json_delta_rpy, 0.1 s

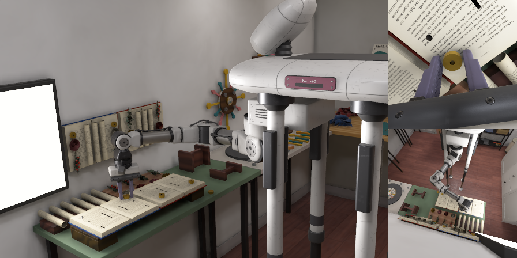R 741 205 84, 0 0 -100, 52 86 0, 30. Base. Camera -456 1153 723, 64 -73 -25, -76 -65 -5

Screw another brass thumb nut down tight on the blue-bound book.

{"arm": {"rotation": {"roll": 0.0, "pitch": 0.0, "yaw": 5.7}, "grip": 0.17}}
